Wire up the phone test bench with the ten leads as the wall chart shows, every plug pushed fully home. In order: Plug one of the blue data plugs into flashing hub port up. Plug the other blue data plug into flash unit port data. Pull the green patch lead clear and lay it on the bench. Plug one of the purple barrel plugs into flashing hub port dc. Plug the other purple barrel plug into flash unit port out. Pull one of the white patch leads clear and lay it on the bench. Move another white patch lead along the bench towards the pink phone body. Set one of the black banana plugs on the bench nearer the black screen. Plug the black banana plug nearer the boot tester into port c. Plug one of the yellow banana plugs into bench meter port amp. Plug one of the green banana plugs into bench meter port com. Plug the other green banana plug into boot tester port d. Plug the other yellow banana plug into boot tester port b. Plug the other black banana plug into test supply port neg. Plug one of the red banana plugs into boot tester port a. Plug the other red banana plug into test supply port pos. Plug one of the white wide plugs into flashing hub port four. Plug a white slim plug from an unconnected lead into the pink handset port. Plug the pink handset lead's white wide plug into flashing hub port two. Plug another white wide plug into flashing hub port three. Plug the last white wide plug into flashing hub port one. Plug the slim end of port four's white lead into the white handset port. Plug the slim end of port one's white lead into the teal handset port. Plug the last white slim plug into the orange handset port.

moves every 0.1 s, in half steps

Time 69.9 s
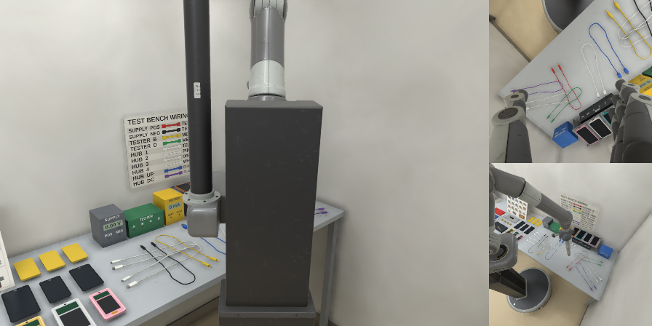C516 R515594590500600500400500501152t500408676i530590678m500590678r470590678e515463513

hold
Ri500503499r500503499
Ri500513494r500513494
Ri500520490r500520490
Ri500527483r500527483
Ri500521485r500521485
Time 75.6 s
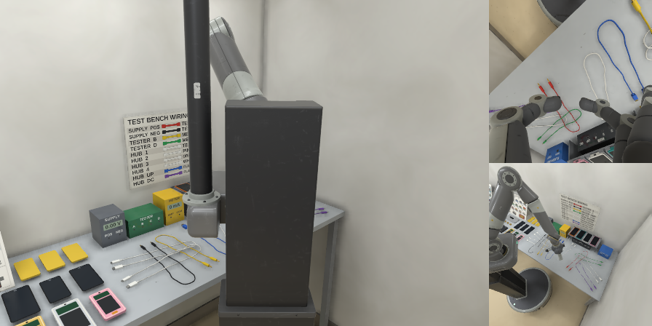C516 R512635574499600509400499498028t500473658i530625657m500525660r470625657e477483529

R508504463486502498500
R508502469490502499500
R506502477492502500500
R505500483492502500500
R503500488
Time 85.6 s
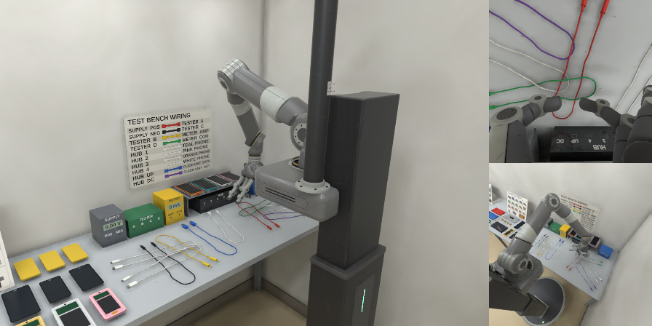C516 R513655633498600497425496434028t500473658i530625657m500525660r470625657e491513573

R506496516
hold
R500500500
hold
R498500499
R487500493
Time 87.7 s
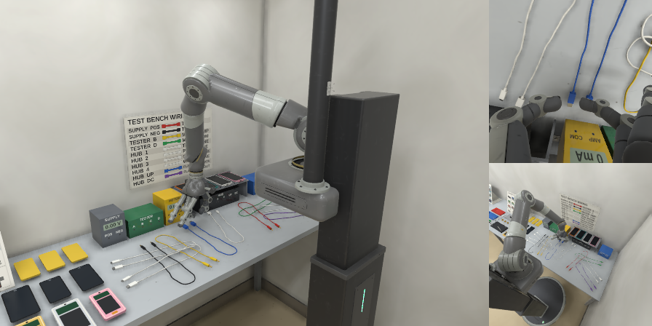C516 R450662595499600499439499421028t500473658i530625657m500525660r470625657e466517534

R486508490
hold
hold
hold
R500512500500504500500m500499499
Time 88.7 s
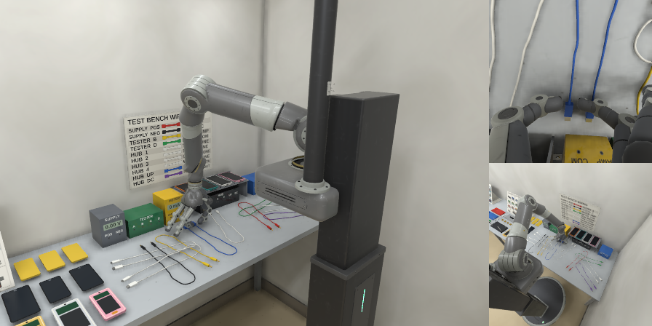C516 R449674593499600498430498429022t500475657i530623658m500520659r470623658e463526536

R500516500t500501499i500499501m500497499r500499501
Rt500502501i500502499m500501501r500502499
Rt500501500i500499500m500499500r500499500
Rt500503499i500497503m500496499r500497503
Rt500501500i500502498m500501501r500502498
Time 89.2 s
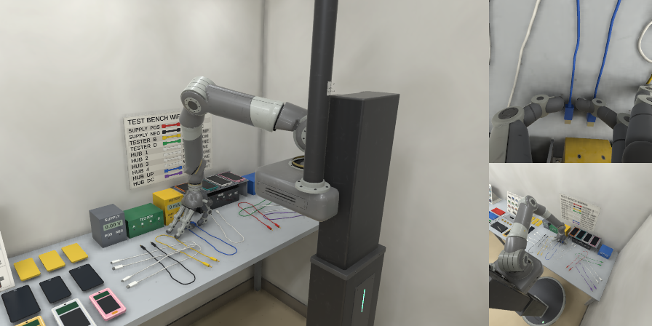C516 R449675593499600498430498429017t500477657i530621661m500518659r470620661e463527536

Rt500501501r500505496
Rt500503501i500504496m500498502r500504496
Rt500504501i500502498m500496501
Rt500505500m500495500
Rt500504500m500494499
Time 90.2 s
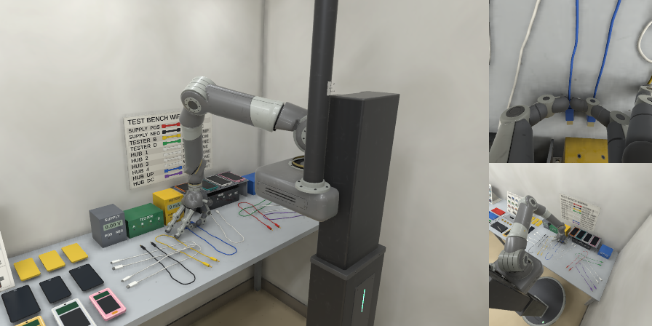C516 R449675593499600498430498429000t500486658i530622660m500509660r470625657e463527536

Rt500499500m500499500
Rt500502499i500502498m500496498r500499501
Rt500503498i500499501m500494497r500494505
Ri500497502r500493506
Ri500496503r500492506
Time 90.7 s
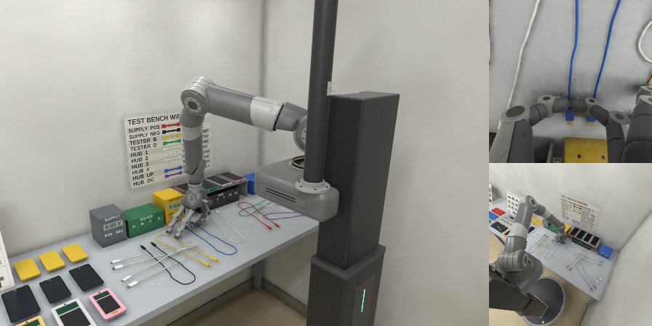C516 R449675593499600499430498429000t500486658i530619662m500508660r470619662e463527536

Rr500492506
Ri500493505r500493505
hold
Ri500494504r500493505
R502500501i500494504
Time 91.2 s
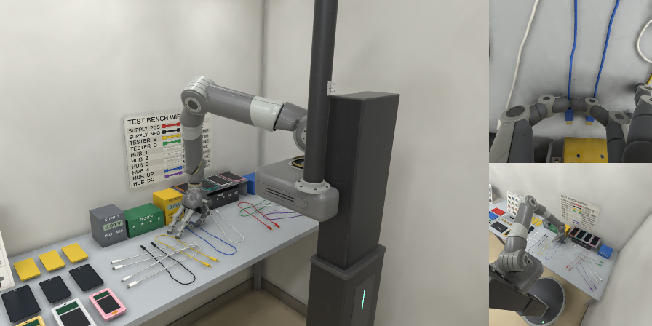C516 R448675593498600498430497429000t500486658i530614665m500508660r470614665e463527537

R502496501
R504488501i500494504
R502480501r500496503
R500472500
R500468500
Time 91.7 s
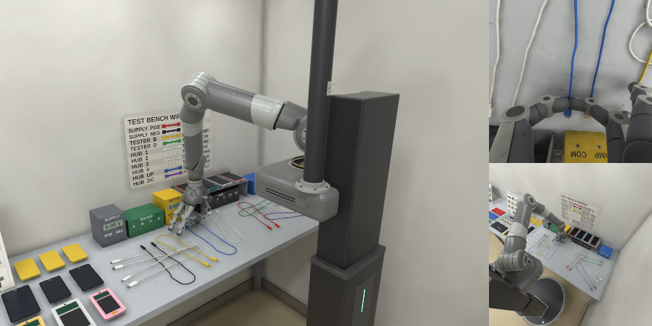C516 R449670593499600498430498429000t500486658i530608669m500507660r470608669e464523535

R500468500
R500474500
R500480500
hold
hold
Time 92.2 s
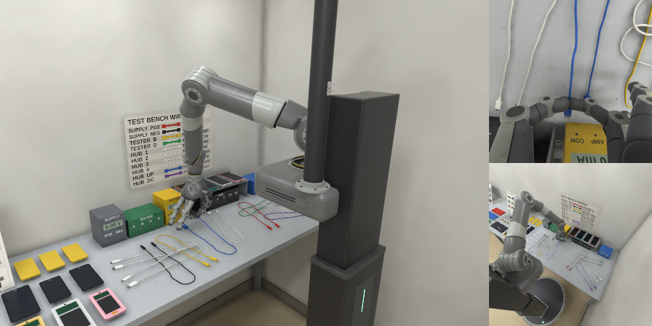C516 R449665593499600498430498429000t500486658i530608669m500507660r470608670e465519533

hold
hold
R507484496i500502498r500502498
R517468490502500501500i500505497r500504497
R527446482504500501500i500506496r500506496
R538426475504500501500i500505497
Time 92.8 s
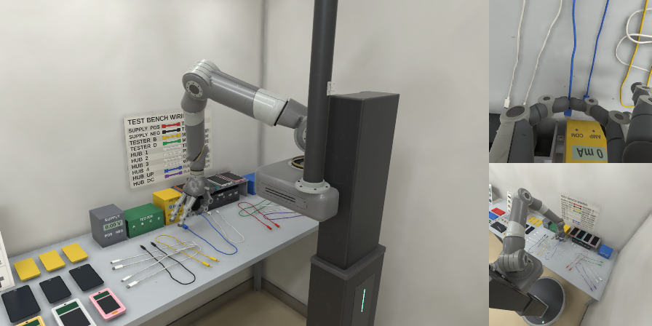C516 R451660591498600500430499429000t500486658i530612667m500507660r470611668e467512530

R545410470503500503500i500503498r500504497
R553402470506500502500
R561400479506500502500i500501499
R570402491506500502500
R578410512504500501500
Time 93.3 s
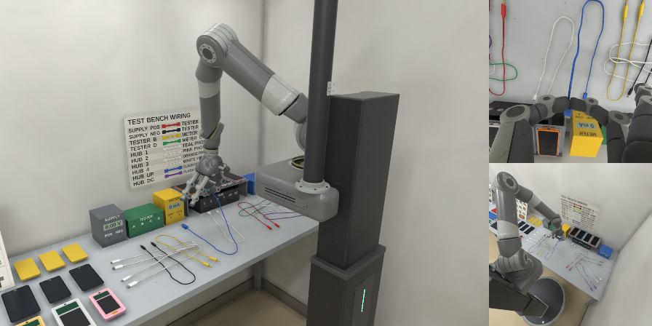C516 R467631585495600506430500429000t500486658i530615664m500507660r470616664e481486519

R582422527504500499500
R584442542506500500500e554452514
R583464555506502502500e545468534
R578500566504502501500
R568532573506500500500
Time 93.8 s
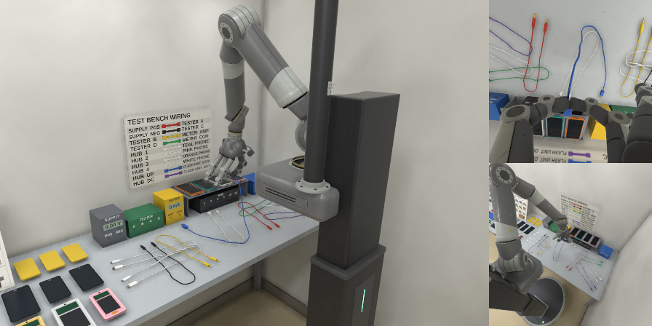C516 R490618597493599510429502429000t500486658i530616664m500507660r470616664e495475526

R559554575506500500500
R555566574506500502500
R549578573507500504500
R542586569507500504500
R526594552508500502500
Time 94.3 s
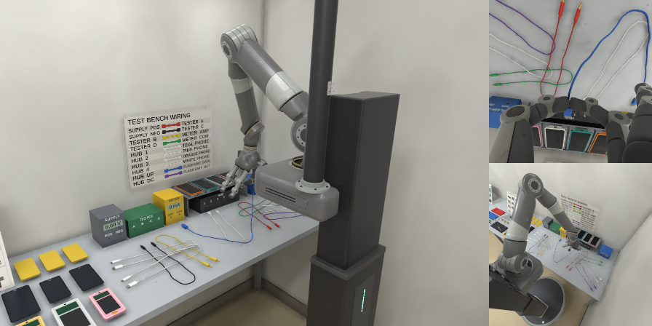C516 R505638617491598516429505429000t500486658i530616664m500507660r470616664e495488554

R508598539508500502500e494574577
R494578540507500504500
R486552548
R484538556505500503500
R479536559
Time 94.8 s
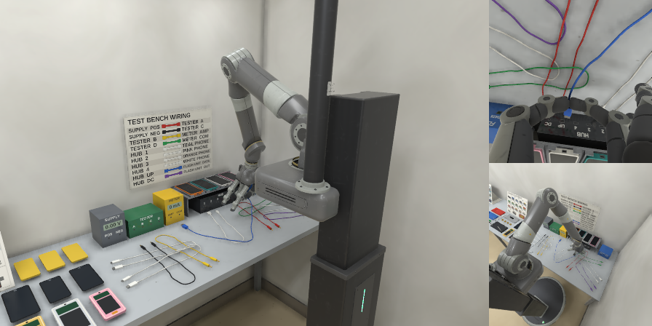C516 R504657630489597521429507430000t500486658i530616664m500507660r470616664e494505570

R470538560504500501500
R460538558
R461530546
R471518532
R485506517
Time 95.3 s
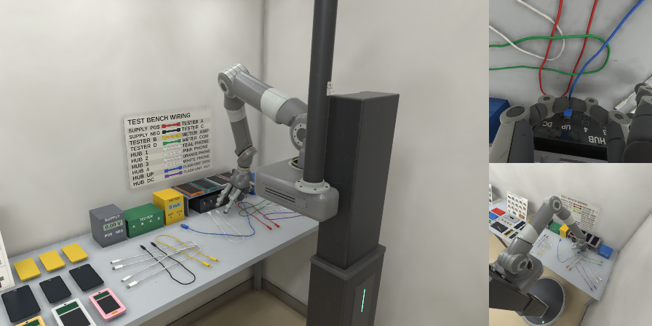C516 R495666644489597522429508430000t500486658i530616664m500507660r470616664e491518575

hold
R500498500502500501500
R500500500
hold
hold
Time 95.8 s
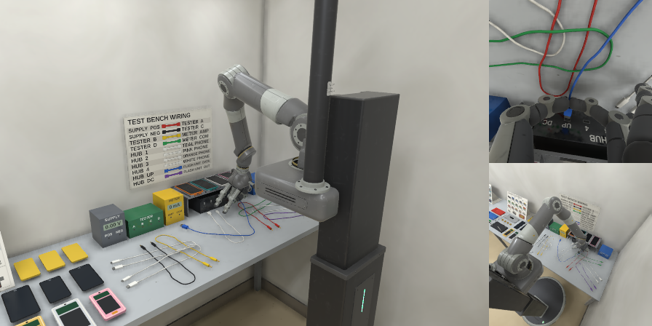C516 R495667645489597523429508430000t500486658i530616664m500507660r470616664e491518575

R497498503505500495500i500501500r500501500
R492496506511500490500r500501499
R490498506508500492500
R494502507i500503498r500502498
R496504507
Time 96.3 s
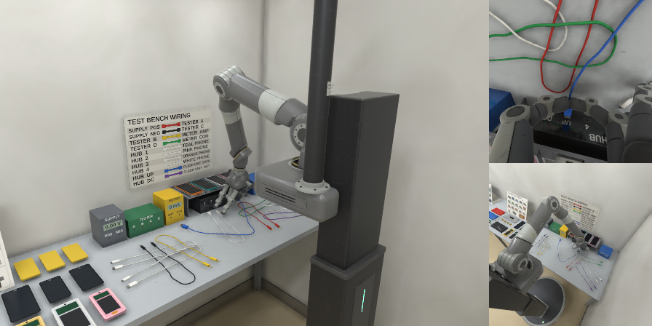C516 R493666647494596528430515431000t500486658i530618663m500507660r470613667e487519572

R497504505
R495502505
R492502506
R489502510
R485500511
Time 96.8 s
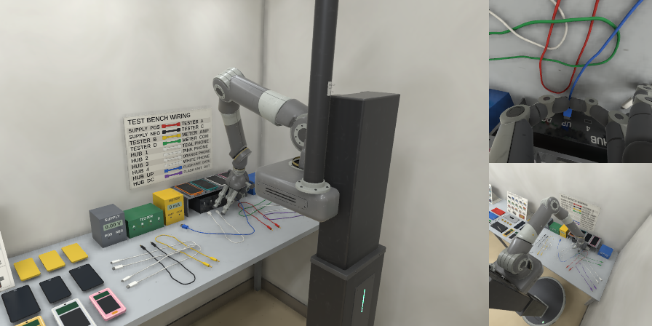C516 R493667647494596527430515431000t500486658i530618663m500507660r470616665e487521572

R483498510m500495497
R485498511502498501500
Rt500504498i500501499m500493496r500504497
hold
Rt500505498i500501499m500492496r500503498
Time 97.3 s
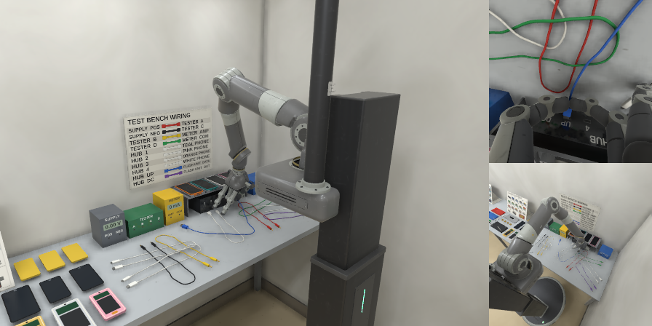C516 R492667647494596528430516431000t500486657i530617664m500508660r470618663e486521572

R495500505m500491495
R501500498t500506497i500502498m500490495r500499500
R502500499497498497500t500507497i500502498m500489494r500499501
R502500501491498494500i500502498r500497502
R504500501493498494500t500507496i500502498m500489493r500495504
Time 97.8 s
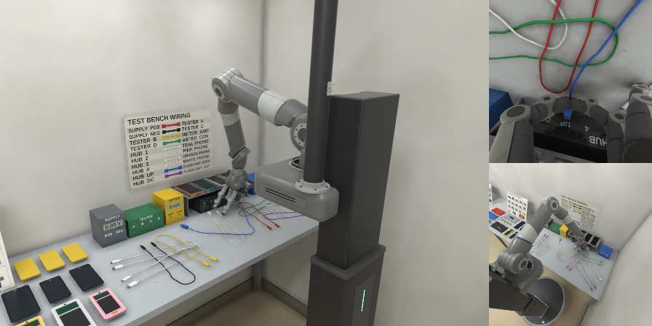C516 R492667647495597525431515429000t500487658i530613667m500507660r470617663e485521571

R501500502t500508496i500502498m500488493r500496503
R499500504t500507496i500503498m500489493r500496503
R497500503t500505498m500492496r500498501
R495500503t500503498i500506496m500495497r500500499
R495500505i500505496
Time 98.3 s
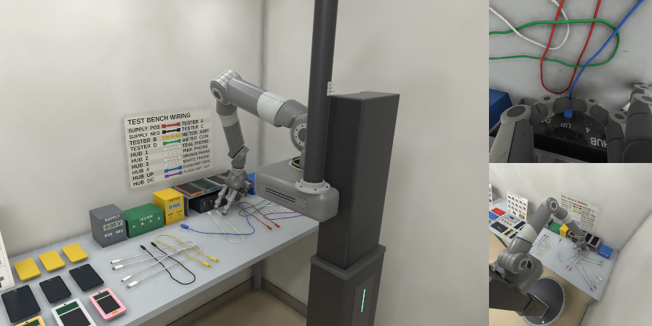C516 R493668647497597524431515429000t500487658i530614666m500508660r470612667e484523571

R490498508i500504496r500503498
R485496509i500505496r500503498
Rm500494497r500503498
R495498503t500504498r500501499
Ri500502498m500493496
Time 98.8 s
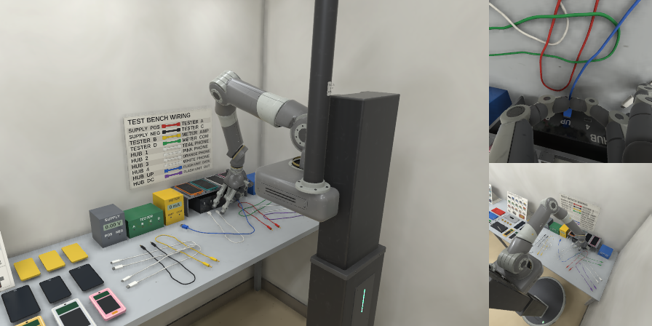C516 R491667648497597524431515429000t500487658i530619662m500508660r470616664e484523570

Rt500505498m500492496r500499501
Rt500505497m500491495
R492500508499496498500t500506497i500502499r500498502
R487500511495492495500m500490494
R482498514493490494500t500507496i500502498m500489494r500498502
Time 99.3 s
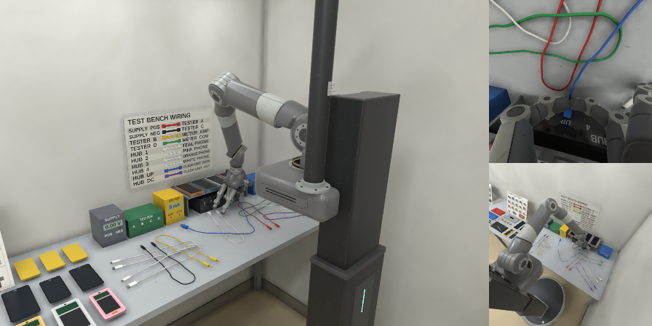C516 R491667649498597523433516427000t500487658i530617664m500507660r470614666e482525570

R481498516493490494500i500499500m500488493
R478496515497492495500t500508496i500496503r500500499
R471496517t500508495i500494504m500487492r500503498
R468494519t500509495i500494504m500486491r500502498
R463494522r500497502
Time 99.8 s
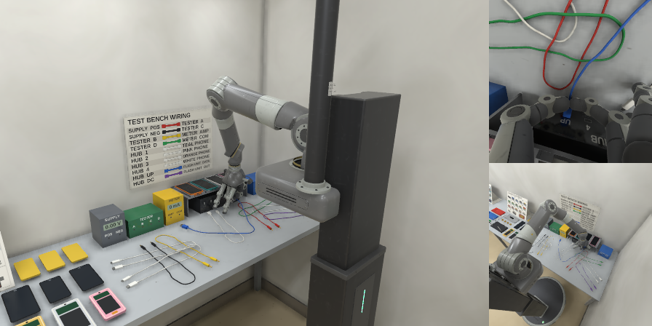C516 R491667650501598519437516424000t500487658i530612667m500507660r470615665e481529569

Ri500497502m500485491r500497502
Rt500510494m500484490r500496503
Ri500497502m500483489r500496502
Rt500511494
Rt500511493i500498501m500482488r500497502
R461494523t500512493i500498501m500481488r500497502
R459494524i500498501m500481487
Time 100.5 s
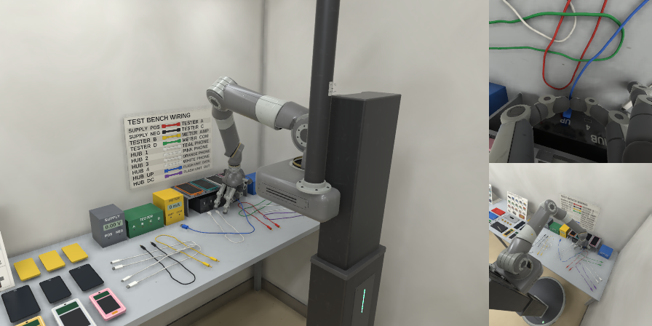C516 R491667650501598519436516424000t500487658i530607670m500507660r470608670e481529569

R456494526
Rt500513492i500498501m500479486r500497501
R456494528
Rt500514492i500497502m500478485r500498501
Rt500514491i500497502m500477484r500498501
hold
